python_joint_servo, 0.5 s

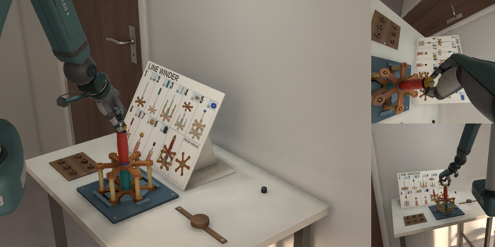R joints -43 25 134 -22 -32, 408 318 975, 34 -12 -93, 38 93 2, 13, tips 14 27 125, 16 67 125, 6 43 72. Torso joints 716. Camera 184 -971 1538, 28 87 -40, 95 -31 -3
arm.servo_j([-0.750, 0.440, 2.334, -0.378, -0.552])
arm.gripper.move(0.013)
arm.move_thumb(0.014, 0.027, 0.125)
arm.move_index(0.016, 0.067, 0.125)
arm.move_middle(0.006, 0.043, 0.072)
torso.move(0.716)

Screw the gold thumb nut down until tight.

arm.servo_j([-0.671, 0.449, 2.357, -0.390, 0.506])
arm.gripper.move(0.000)
arm.move_thumb(0.016, 0.038, 0.122)
arm.move_index(0.016, 0.057, 0.122)
arm.move_middle(0.006, 0.043, 0.066)
